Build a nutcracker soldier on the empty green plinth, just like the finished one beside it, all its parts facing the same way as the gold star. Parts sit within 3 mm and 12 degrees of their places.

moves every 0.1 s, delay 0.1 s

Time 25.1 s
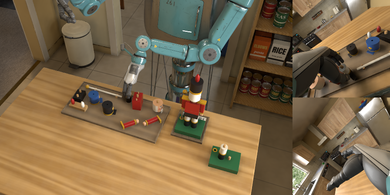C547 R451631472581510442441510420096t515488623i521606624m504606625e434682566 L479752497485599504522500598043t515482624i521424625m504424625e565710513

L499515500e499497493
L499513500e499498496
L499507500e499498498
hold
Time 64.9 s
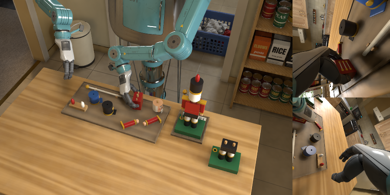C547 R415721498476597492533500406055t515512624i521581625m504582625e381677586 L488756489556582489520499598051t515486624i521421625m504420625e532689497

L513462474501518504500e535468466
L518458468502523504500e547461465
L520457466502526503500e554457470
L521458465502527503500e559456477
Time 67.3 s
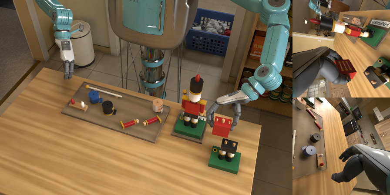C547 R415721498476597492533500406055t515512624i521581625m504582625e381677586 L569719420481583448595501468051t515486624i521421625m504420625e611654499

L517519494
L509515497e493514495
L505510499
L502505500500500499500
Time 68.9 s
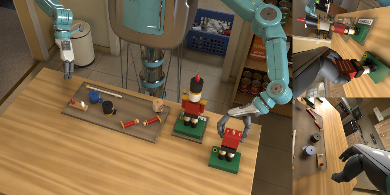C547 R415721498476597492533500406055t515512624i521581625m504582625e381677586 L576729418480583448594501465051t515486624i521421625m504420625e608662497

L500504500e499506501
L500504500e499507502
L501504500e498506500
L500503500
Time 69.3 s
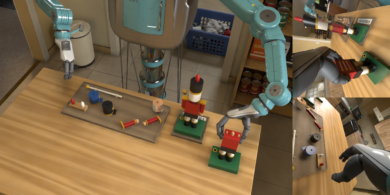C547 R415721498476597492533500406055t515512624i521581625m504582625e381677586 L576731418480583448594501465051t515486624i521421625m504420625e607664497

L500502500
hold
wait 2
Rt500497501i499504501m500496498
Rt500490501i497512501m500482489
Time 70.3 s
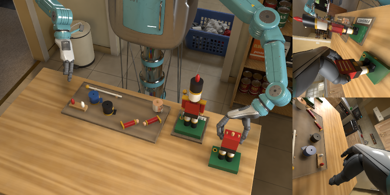C547 R415721498476597492533500406065t515493624i517600625m505547591e381677586 L576731418480583448594501465051t515486624i521421625m504420625e607664497

hold
Rm500500497
hold
hold
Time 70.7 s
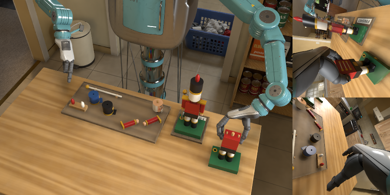C547 R415721498476597492533500406072t515488623i515606624m506544575e381677586 L576731418480583448594501465051t515486624i521421625m504420625e607664497

hold
hold
hold
hold
hold
Lt502483498
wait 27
R502501499t500503502i500498501 Lt503484498i499510499
R510503496t500509502i500488502 Lt501492500i499505500m500503500
R522506492t500514501i500483501 Lt499500500i501500500m500499500
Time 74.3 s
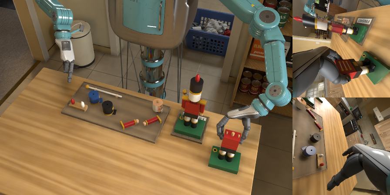C547 R417722497476597491533500406066t515492624i515602625m506544575e382678585 L576731418480583448594501465051t515487624i521421626m504420625e607664497

R537510487501499499500t500511500i500486501 Lt500501500i501499500
R548514483501498499500t500510500i500490500 Lt500501500i500498500m500498500
R554517481500497498500t500511500i500488500 Lt500502500i500498500m500498500
R556518482500497498500t500513500i500489500 Lt500503500i500497500m500496500
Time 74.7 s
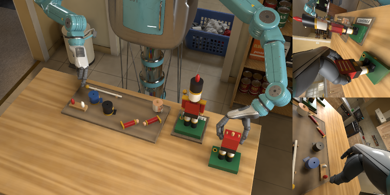C547 R436727490478597492535500406042t515506625i515584626m506544575e391687572 L576732418480583448594501465056t515489625i521418626m504418626e607665497

R556517482501497498500t500510500i500489500 Lt500506500i500494500m500494500
R556516480501497498500t500510500 L500498501
R556517479500497498500t500509500i500495500e539511469 L501490503t500503500
R555518479500497498500t500499500 L501479506501499500500t500502500i500497500m500497500
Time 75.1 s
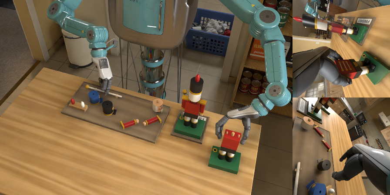C547 R460735482481598493539501408024t515519625i515573626m506544575e408694558 L576730419480583448594501465067t515494625i521413626m504413626e608663498

R554518479500497498500t500503499i500491499m500500498 L495465508504496501500t500507500i500492500m501492500
R554519479500497498500t500503500i500497500m500500499 L485457509507493502500t501513500i500487500m501487500
R553520478500497498500t500506499i500496499 L468461508509491503500t501516499i500485499m500484500
R552521479501497498500t501511498i501492498m500500498e546495477 L454471507511490505500i500489498
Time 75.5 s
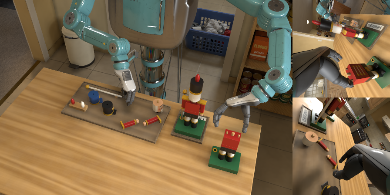C547 R484743472483598493543501410018t515523624i516568625m506544573e428696548 L569714423483587453597505474093t515507625i522399626m504400626e614656502

R547521481501497498500t500501500i499500500m500500501e539485475 L446478508513488506500
R539519483500498498500i499503501e534480477 L445482511513488507500
R526515488i499506501e526484485 L445484516512488508500
R515511492e518492493 L447485520511488509500
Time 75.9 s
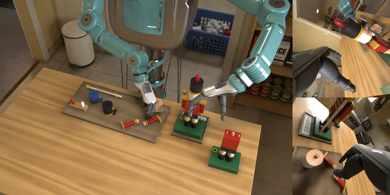C547 R501751465485599493546501411017t515524624i515569625m506544574e444690538 L546706428481592467598518494096t516511623i522394624m504394626e613654500

R506507496i500501500e509498498 L448486524510488509500
L450487527510488509500
R500500500 L452490531509489510500e499492498
L455493534507490510500e499491498
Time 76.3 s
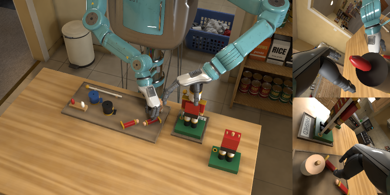C547 R503753464486599493546500411018t515524624i515570625m506544574e446689538 L524701440474594476594530514096t516512623i522394624m504394626e612652499

L462495535505491508500e498495498
L467497535505493507500
L473499530503495506500
L479500523502497503500
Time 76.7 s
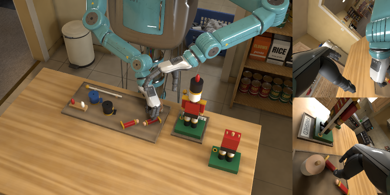C547 R503753464486599493546500411018t515524624i515570625m506544574e446689538 L509700454467592478589538526096t516512623i522394624m504394626e611651498

L487500513501498502500
L495501505
hold
hold
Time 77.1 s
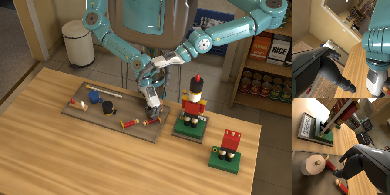C547 R503753464486599493546500411018t515524624i515570625m506544574e446689538 L505700458466592478588539528096t516512623i522394624m504394626e610652497

hold
R499500500
hold
R500500500 L501500499
hold
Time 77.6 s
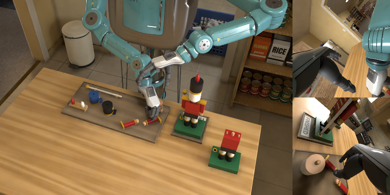C547 R502753464486599493546500411018t515524624i515570625m506544574e446689538 L506700458466592478588539528096t516512623i522394624m504394626e610652497

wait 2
Li499500500
Li498500500m500510500
Li496500500m500537491
Li495501500m501555469
Lm502548455
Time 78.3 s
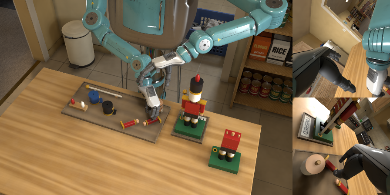C547 R503753464486599493546500411018t515524624i515570625m506544574e446689538 L506700457466592478588539528090t516512623i519394624m504419622e610652497

Lm501525463
Lm500508482
Li499500500m501502493
Lm501501494
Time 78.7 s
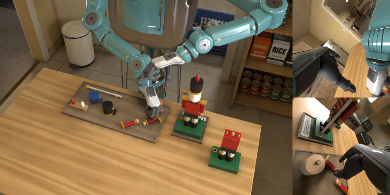C547 R503753464486599493546500411018t515524624i515570625m506544574e446689538 L506700457466592478588539528072t516512623i516395624m505456580e610652497

hold
R500504499 Lt500489501i500505501
R499510498 Lt500484502i500511502
R499515498 Lt500484501i500512501
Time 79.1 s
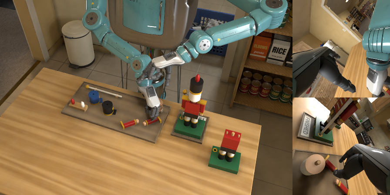C547 R502754464486599493546500411018t515524624i515570625m506544574e447689538 L506700457466592478588539528064t516506624i515398625m506457574e610652497

R499517499 Lt500487500i500513500
R499516500 Lt500488500i500511500
R499514500 Lt499487500i500512500
R499510499 Lt500487500i500512500
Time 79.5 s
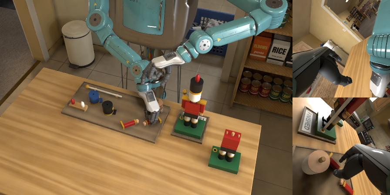C547 R502761464486599493546501411018t515524624i515570625m506544574e451691539 L506700457466592478588539528039t516489624i515414625m506457574e610652497

Lt500490500i500512500
R500501500 Lt500492500i500512500
Lt500500499i500503500
Rt500505500i500495500 Lt500501500i500502500
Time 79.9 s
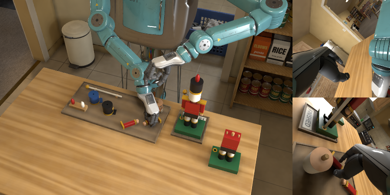C547 R502763463486599493546500411018t515524624i515570625m506544574e451691539 L506700457466592478588539528019t515477625i515429626m506457574e610652497

Lt500501500i500501500
R500501500t500505500i500495500 Lt500495500i500507499m500500499
Rt500504500i500495500 Lt500499500i500502500m500499500
Rt500504500i500495500 Lt500498500i500502500
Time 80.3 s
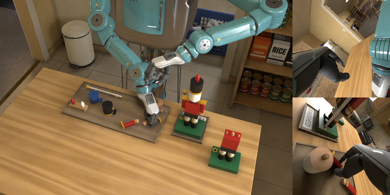C547 R502763463486599493546500411011t515529624i515565626m506544574e452691540 L506700457466592478588539528017t515476624i515432625m506457574e610652497

Rt500504500i501494500 Lt500494499i500506499m500500499
Rt500504500i501494500 Lt500499500i500502500m499500500
Rt500504500i501494500 Li500499500
Rt500504499i500495498 Lm500500501
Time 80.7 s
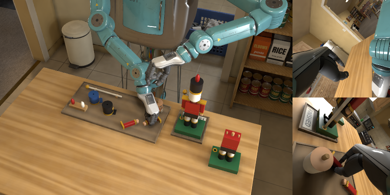C547 R502763463486599493546500411005t516532625i516560626m506544574e451691539 L506700457466592478588539528013t515473624i516435625m506456573e610652497

Rt500509497i501491496m500500497
Rt501513495i502487494
Ri502488496m500500497
Rt501513496i502487496m500500497
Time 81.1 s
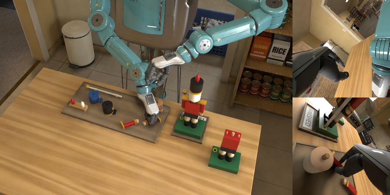C547 R502763464486599493546500411003t515533624i516559625m506544572e451691540 L506700457466592478588539528016t515475624i516432625m506456574e610652497

Rm500500497
Rm500500497
hold
Rm500500497
R498498502500499499500 L496498504
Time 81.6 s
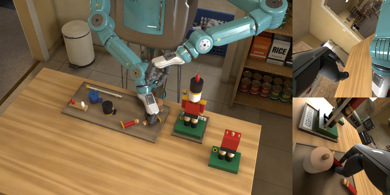C547 R502763464486599493546500411003t515533624i516558625m506544568e451691540 L506700457466592478588539528016t515475624i516432625m506456574e610652497

R495494507501499497500 L489494512501499501500
R488493514505499491500m500500497 L478489522502497503500
R477495521510499483500 L467484531503495505500
R469494525513498478500 L458482535504494508500
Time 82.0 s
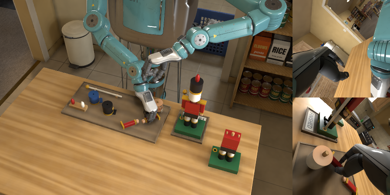C547 R499761468495600498547500412004t515533624i516559625m506544565e438694542 L499696464464591479586541531016t515475624i516432625m506456574e606655495

R466489525514498475500m500501498 L454481535504492509500e466521480
R466485524515497475500 L452481534504492510500e457522478
R466481523515497475500 L451480532503492511500
R465476522515497475500 L453483533503493510500
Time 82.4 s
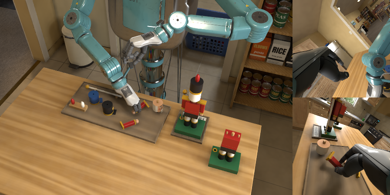C547 R486756479529594518550501413004t515533624i516559625m506545563e418694550 L479688479455587480576549542016t515475624i516432625m506456574e588665486

R462472522516497475500 L456485537502493509500
R461467520515496477500 L463490534501495507500e443521495
R462462518513495481500 L473496525501497505500e458513499
R464457514510496486500 L484500514
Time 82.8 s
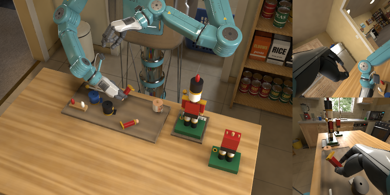C547 R471742489557573538555502416004t515533624i516559625m506545563e408693557 L461682494446582478566557550016t515475624i516432625m506456574e565674483

R466454510507496491500e478482504 L494501506
R469451505504495496500e480477499
R472449499502496500500e483474495
R475448493499496503500e486473491
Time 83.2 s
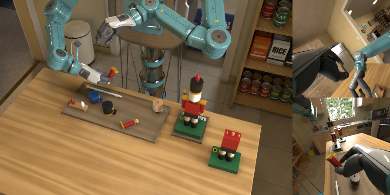C547 R457722493561563547560502420004t515533624i516559625m506545563e399684558 L458682496446581478565557551016t515475624i516432625m506456574e562675483

R479449488497496505500e491471487
R483457489497497505500e494474488
R487469493498498503500
R491483498
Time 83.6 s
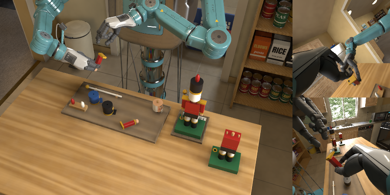C547 R448702489555569548563503423004t515533624i516559625m506545563e396674554 L458683496446581478565557550016t515475624i516432625m506456574e562675483

R496493500
hold
hold
hold
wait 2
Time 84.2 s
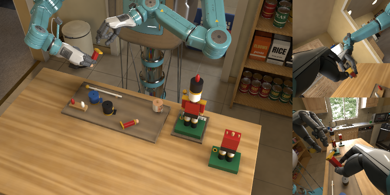C547 R446699489554569548564503423004t515533624i516559625m506545563e395673554 L458683496446581478565557550016t515475624i516432625m506456574e563675483

R500501499t502513496i502488496
hold
hold
hold
L495507497501498501500
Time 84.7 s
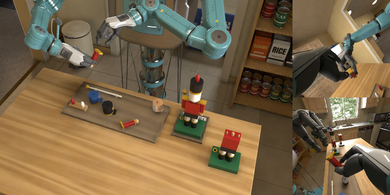C547 R446699489554569548564503423004t516533624i516559625m506545563e396673553 L458683496446581478565557550016t515475624i516432625m506456574e563675483

L491515495501497501500
R500500500 L489518495501498501500
L489517495501498501500
L490515495
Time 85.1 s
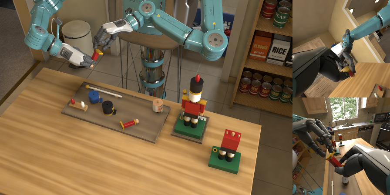C547 R446699489554569548564503423004t516533624i516559625m506545563e396673553 L454689494445581477562557554016t515475624i516432625m506456574e560680486

L491513496
L495508498
hold
L500500500
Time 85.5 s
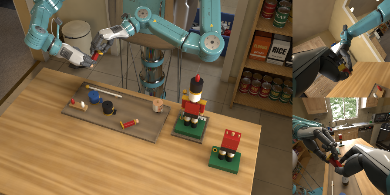C547 R446699489554569548564503423004t516533624i516559625m506545563e396673553 L452693493445581477562557554016t515475624i516432625m506456574e559682487

Lt500497500i500502500
Lt500495500i500504500
Lt500495500
Lt500495500i500504500
L500501500t500496500i500504500
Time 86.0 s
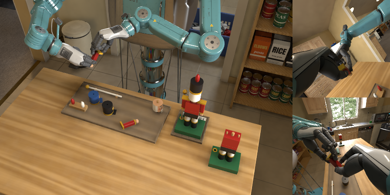C547 R446699489554569548564503423004t516533624i516559625m506545563e396673553 L451693493445581477562557554009t515470624i516436625m506456574e559682487

Lt500496500i500504500
Lt500501500
Lt500496499i500504499m500500499
Lt500491497i501509497m500500497
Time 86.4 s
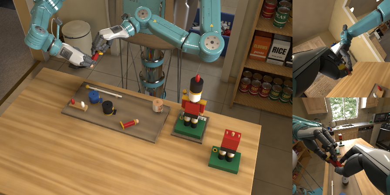C547 R446699489554569548564503423004t516533624i516559625m506545563e396673553 L451693493445581477562557554007t515469625i516439626m506456574e559683487

Lt501486496i502512496
Lm500500497
Lt501487496i502512496m500500497
Lm500500497
Lm500500497
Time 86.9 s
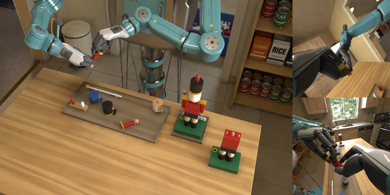C547 R446699489554569548564503423004t516533624i516559625m506545563e396673553 L451693493445581477562557554004t515467624i516439625m507456569e559683487

hold
Rt502510497i502491497 Lm500500497
Rt500503499i500497499
Rt500499500i500501500
Rt500499500 Lm500500497
Rt500498500i500502500
Rt500498500i500502500
